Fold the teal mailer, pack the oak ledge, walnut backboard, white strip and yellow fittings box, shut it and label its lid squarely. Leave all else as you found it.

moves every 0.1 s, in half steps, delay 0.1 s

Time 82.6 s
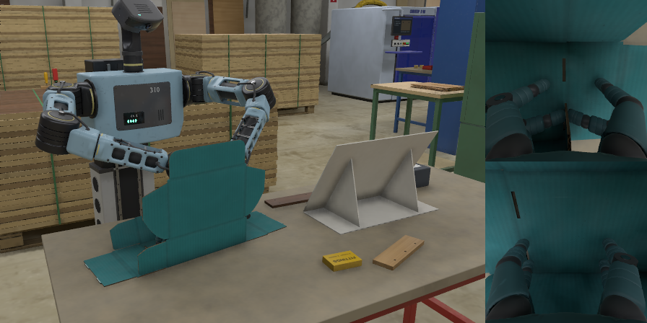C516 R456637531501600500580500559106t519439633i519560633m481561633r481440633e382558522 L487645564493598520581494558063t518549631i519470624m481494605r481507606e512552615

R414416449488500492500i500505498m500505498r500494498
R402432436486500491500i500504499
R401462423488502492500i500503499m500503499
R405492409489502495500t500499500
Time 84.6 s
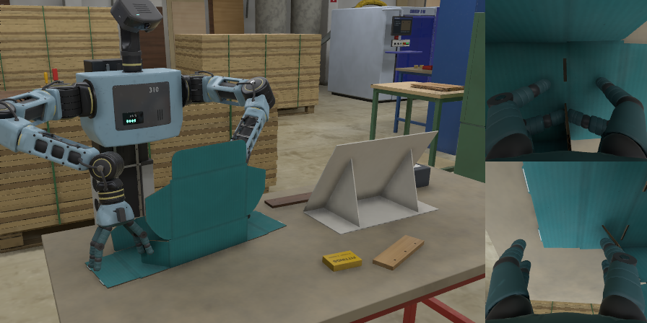C516 R426633503512598483580500560112t519434631i519563632m481566631r481434631e348555522 L487645564493598520581494558063t519550631i519470624m481494605r481508606e512552615

R563500578i500509496
R572502540i500504498
R567500512i500496501 L500526504
R549500499i500493502
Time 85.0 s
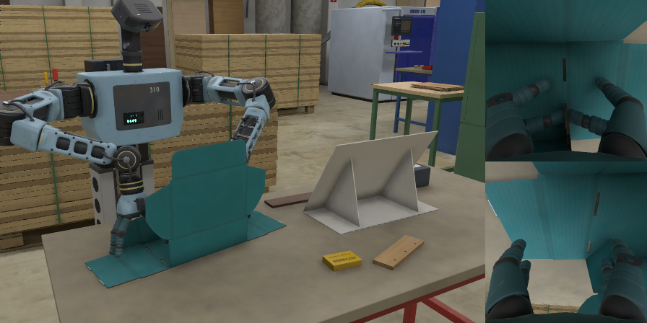C516 R434633515512598483580501559112t519434631i519573628m481564632r481434631e355555521 L487645564493598520581494558064t519550631i519470624m481494605r481508606e512552615

R515500500i500494502m500503499
R480500504e479490501
R444498496
R420496482m500502499
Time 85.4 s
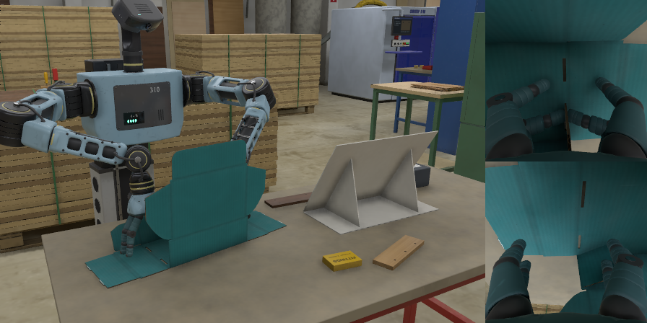C516 R438633515512598483580500560112t519434631i519567630m481566632r481434631e359556520 L487645564493598520581494558064t519550631i519470624m481494605r481508606e512552615

R413490455502502501500
R413486440505500504500m500501499
R405494458509500509500m500499500
R389506492515500511500
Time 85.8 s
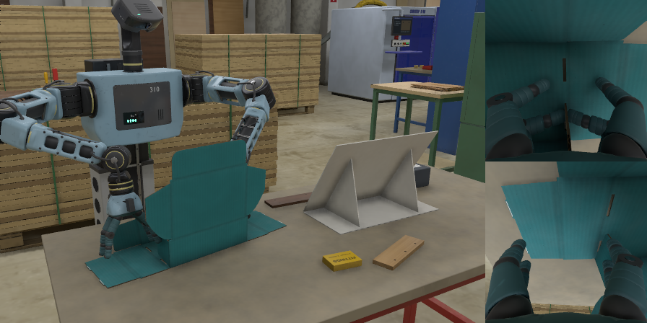C516 R423631509512598485580500559112t519434631i519567631m481567631r481434631e343554524 L487645564493598520581494558064t519550631i519470624m481494605r481508606e512552615

R377516522516500512500
R372522537517500515500
R372526546519500516500
R379528556517502515500
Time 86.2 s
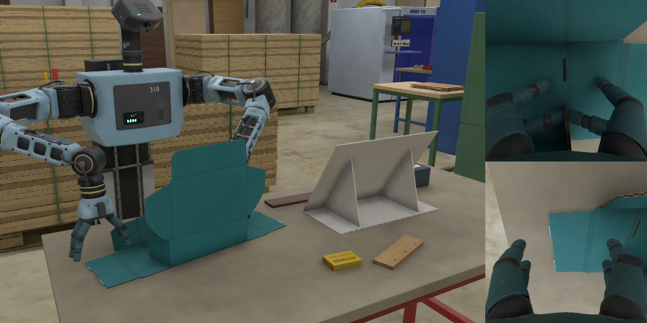C516 R404633511506600493580500560112t519434631i519567631m481566631r481434631e328555531 L487645564493598520581494558064t519550631i519470624m481494605r481508606e512552615

R399534579513502510500
R427538596
R471534599505500504500
R513522581
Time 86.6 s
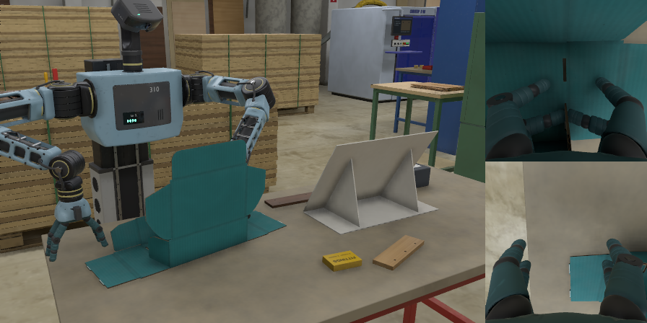C516 R388639523501600499581500559112t519434631i519567631m481566631r481434631e318556539 L487645564493598520581494558063t519550631i519470624m481494605r481508606e512552615

R554502532e548498458
R583488488
R603482460
R616488455
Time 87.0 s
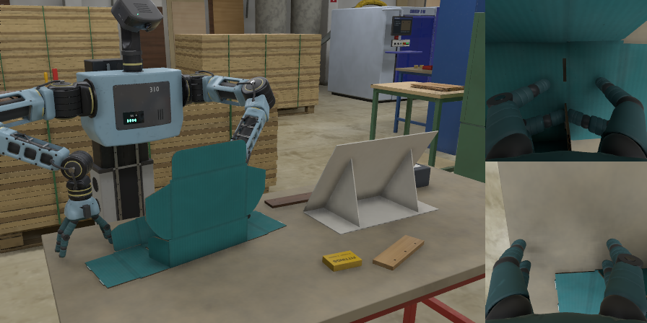C516 R395639528500600500581500559112t519434631i519567631m481566631r481434631e327555532 L487645564493598520581494558063t519550631i519470624m481494605r481508606e512552615

R625496464
R628504476
R623508502
R609510527
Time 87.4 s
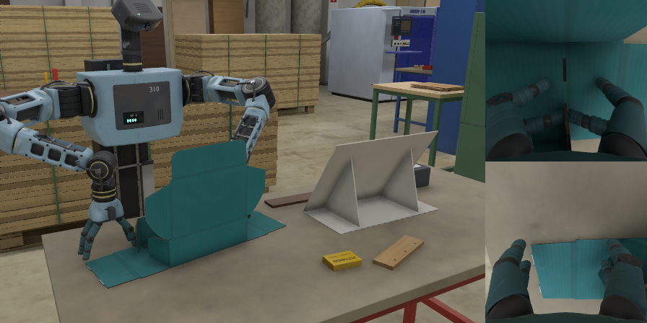C516 R414639523499600500581501559112t519434631i519567631m481565631r481434631e347556523 L487645564493598520581494558063t519550631i519470624m481494605r481508606e512552615

R576510549m500502500
R545512561m500501500
R518512555i500505498e521504497
R508510539i500505499e510500498
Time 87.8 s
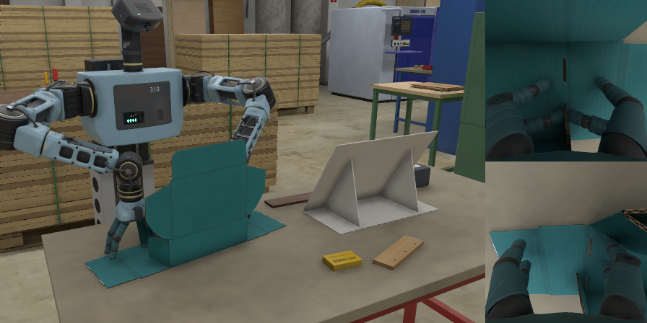C516 R426641530499600500581501559112t519434631i519564632m481566631r481434631e356558521 L487645564493598520581494558064t519550631i519470624m481494605r481508606e512552615

R503504512i500504499
R499496484i500503499
R489490453
R475482431
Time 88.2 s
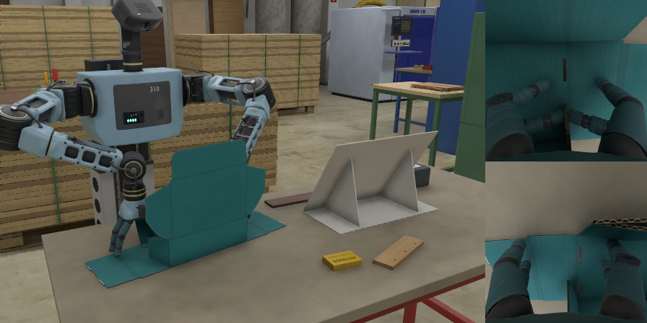C516 R426641532500600500581500559112t519434631i519567631m481566631r481434631e357558521 L487645564493598520581494558064t519550631i519470624m481494605r481508606e512552615

R443472438
R416466454501500498500i500499500
R417466470508500488500i500498501
R438472473517500477500
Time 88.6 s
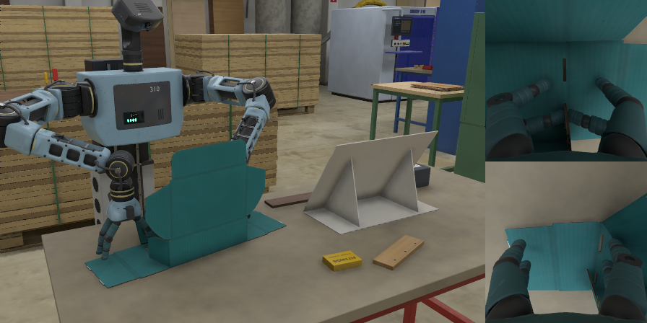C516 R417637522501600501581499559112t519434631i519568630m481566631r481434631e343555524 L487645564493598520581494558064t519550631i519470624m481494605r481508606e512552615

R464480474523500469500
R479484470528500464500
R485486471529500463500
R488486470529500463500
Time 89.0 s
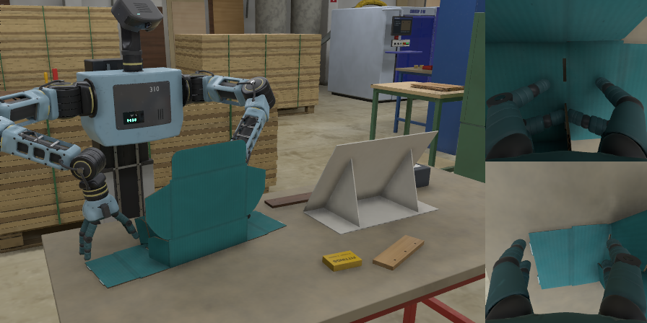C516 R411633519515598511579481558112t519434631i519567631m481566631r481434631e333555528 L487645564493598520581494558064t519550631i519470624m481494605r481508606e512552615

R488488470527500462500
R488488470526500464500
R492492479517500473500
R498494486
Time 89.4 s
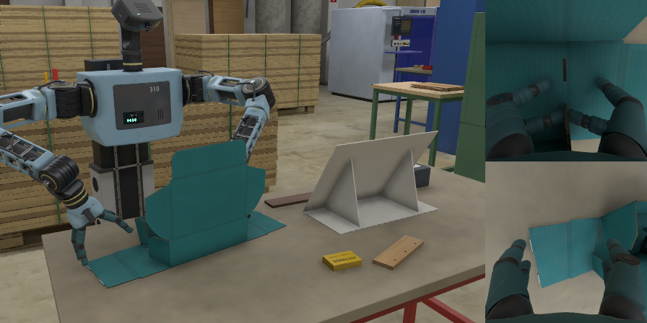C516 R409631514537589528572454553112t519434631i519566631m481566631r481434631e326556533 L487645564493598520581494558064t519550631i519470624m481494605r481508606e512552615

hold
hold
R502500501
hold
hold
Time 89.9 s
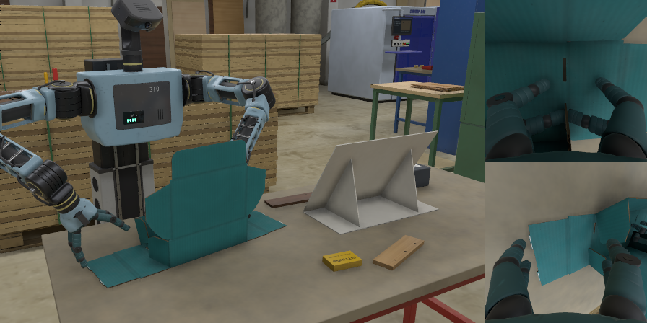C516 R409630512541586530569450551112t519434631i519566631m481566631r481434631e325556533 L487645564493598520581494558064t519550631i519470624m481494605r481508606e512552615

hold
R504502502
R506502501
hold
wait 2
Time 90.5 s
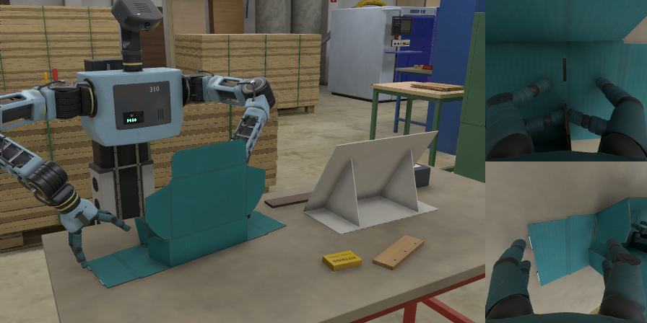C516 R409631512541586530569450551112t519434631i519566631m481566631r481434631e326556533 L487645564493598520581494558064t519550631i519470624m481494605r481508606e512552615

R497492492510500487500
R492486483520500476500
R489482475527502466500
R489484473529502463500
R489486471527500462500
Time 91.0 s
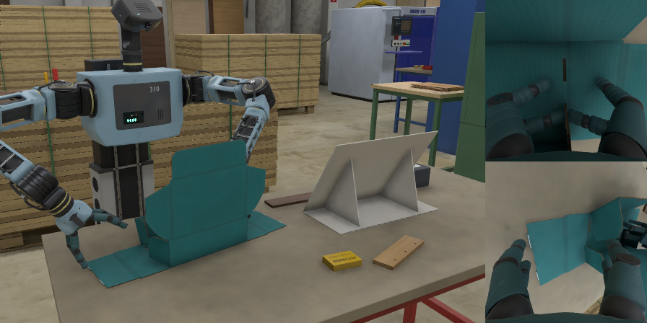C516 R408628510551577538562437546112t519434631i519566631m481566631r481434631e325558533 L487645564493598520581494558064t519550631i519470624m481494605r481508606e512552615

R489488471527500462500
R490488469527500462500e525516485
R489490471527502462500
R491490472523502464500
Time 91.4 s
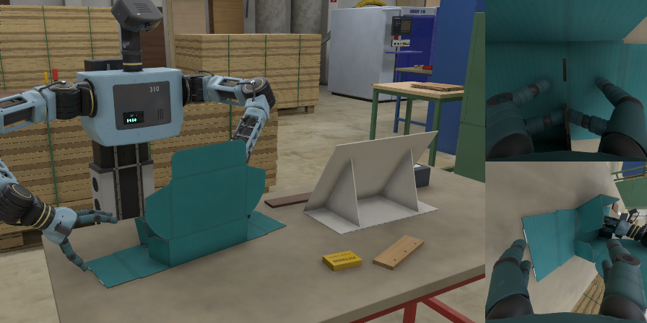C516 R406626506563561548549421536112t519434631i519566631m481566631r481434631e327560532 L487645564493598520581494558064t519550631i519470624m481494605r481508606e512552615

R493492477522502468500
R497492483515500476500e520530494
R498496490511500485500
R498498495506500492500
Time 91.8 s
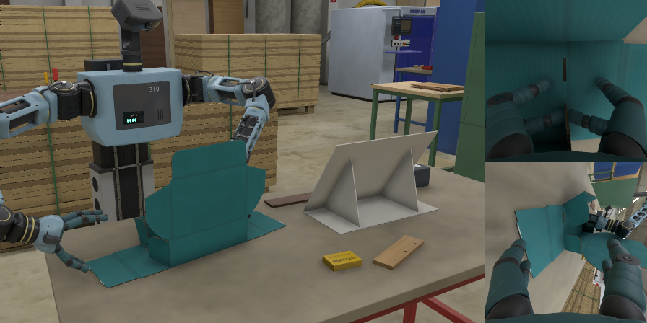C516 R405624502574541554533409524112t519434631i519566631m481566631r481434631e332565530 L487645564493598520581494558064t519550631i519470624m481494605r481508606e512552615

hold
hold
hold
hold
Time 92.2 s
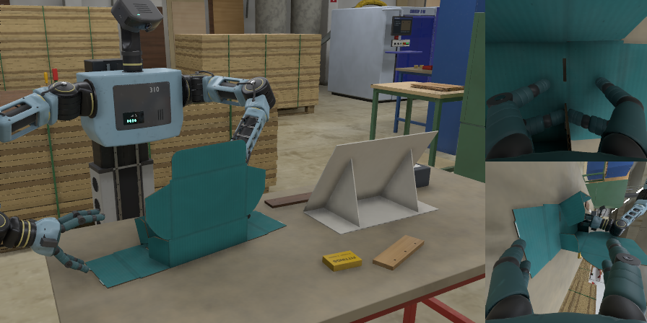C516 R404624502575537555530407522112t519434631i519566631m481566631r481434631e332565530 L487645564493598520581494558064t519550631i519470624m481494605r481508606e512552615

R511506496500498500500
R519512493500496500500
R523520493
R520526496499496502500e528526493
R513526500e519526498
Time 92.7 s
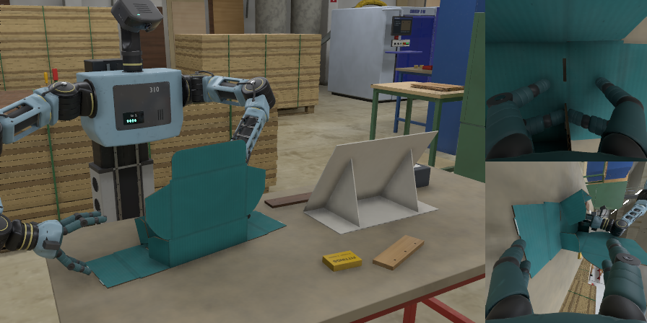C516 R406625501574537556529407523112t519434631i519566631m481566631r481434631e335567529 L487645564493598520581494558064t519550631i519470624m481494605r481508606e512552615

R510522502e510524502
R513514506
R515508509
R520504514
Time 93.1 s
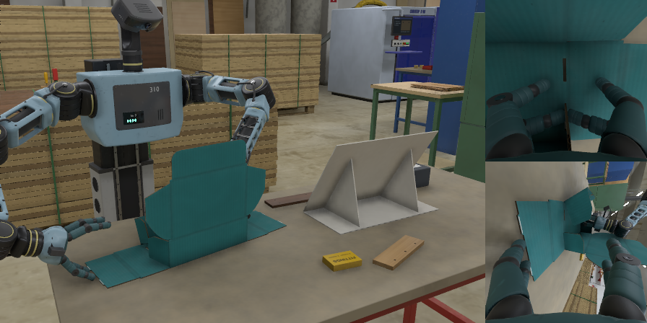C516 R408629501573538557530407523112t519434631i519566631m481566631r481434631e338571529 L487645564493598520581494558064t519550631i519470624m481494605r481508606e512552615

R519502516
R521502516e496510505
R520500514t500499499
R518502513
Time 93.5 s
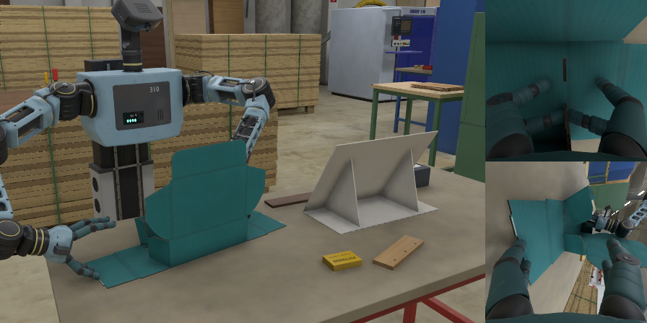C516 R410629502573539557530408524112t519434631i519566631m481566631r481434631e337571529 L487645564493598520581494558064t519550631i519470624m481494605r481508606e512552615

R515502511
R513494510504500497500
R511482510
R513472510t500502501r500503501
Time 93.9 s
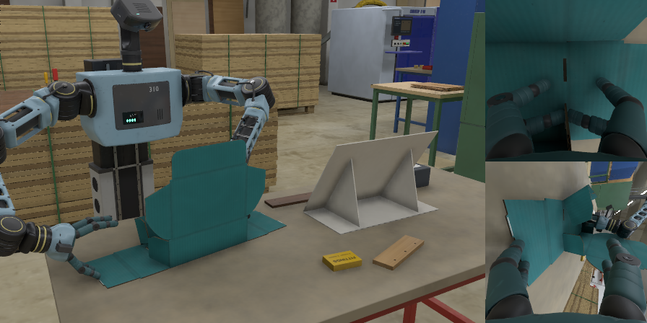C516 R411629503573540556532408525112t519431630i519566631m481566631r481431630e336571530 L487645564493598520581494558063t519551631i519471624m481494605r481508606e512552615

R513464510t500504502e489500506
R515462511t500506503r500507503
R517462515t500508504
R521464516t500509504r500509504
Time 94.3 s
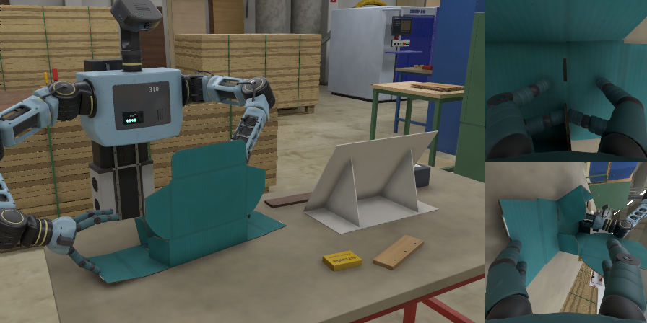C516 R412623504573540556532408524112t519429629i519566631m481566631r481429629e333569531 L487645564493598520581494558063t519551631i519471624m481494605r481508606e512552615

R523466517t500509504r500510504
R527468522t500510504r500510504
R529470522t500510504r500510504
R532474526t500510503r500510504
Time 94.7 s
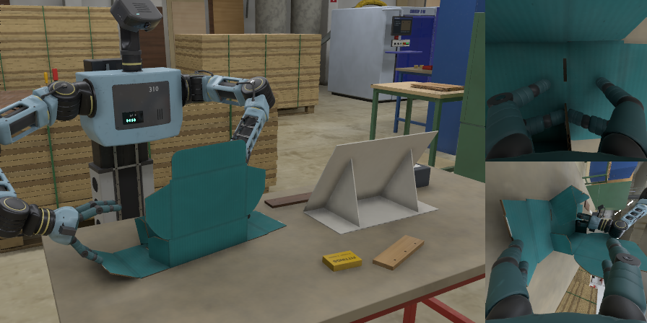C516 R414618505572541556532409525112t519432630i519566631m481566631r481432630e331567531 L487645564493598520581494558064t519551631i519471624m481494605r481508606e512552616

R532476526
R521472516t500507502
R502470501t500503501
R476488480t500496499r500502500
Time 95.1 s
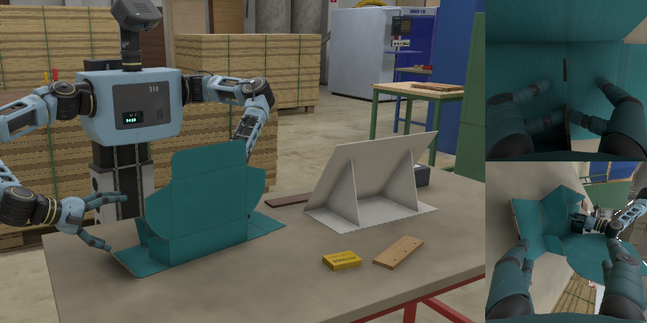C516 R417614508572541556532409525110t519440633i519566631m481566631r481439633e330566531 L487645564493598520581494558064t519550631i519471624m481494605r481508606e512552615

R453516463t500494498r500496498
R452546462t500494498r500494498
R460564468r500494498
R474570479
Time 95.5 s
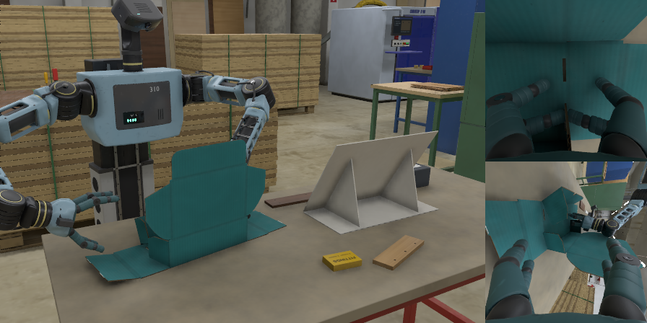C516 R412614503573538557530407523112t519436632i519566631m481566631r481438632e331567531 L487645564493598520581494558064t519550631i519470624m481494605r481508606e512552615

R485572489e527542499
R492562494e523542502
R496548498e518536504
R498528499
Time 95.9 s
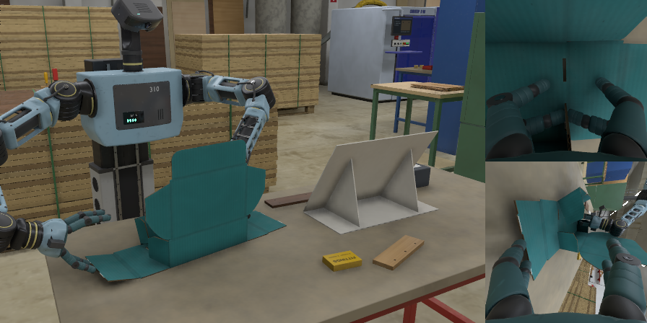C516 R408626501573537557529407523112t519434631i519566631m481566631r481435631e336575531 L487645564493598520581494558064t519550631i519470624m481494605r481508606e512552615

hold
hold
hold
hold
R515500509501500498500
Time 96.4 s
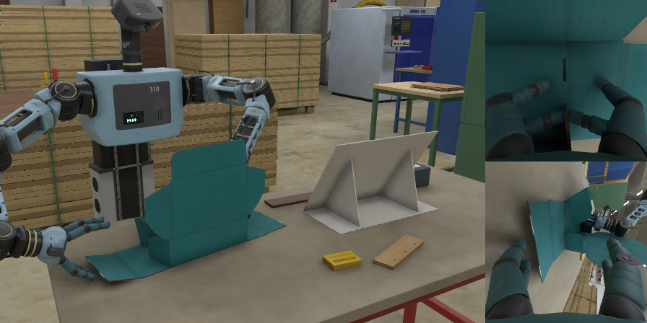C516 R407629500573538557530407523112t519434631i519566631m481566631r481435631e337576531 L487645564493598520581494558064t519550631i519470624m481494605r481508606e512552615

R530500521504500497500e499514506
R553500538505500494500
R567500551506500492500
R578500561507500490500
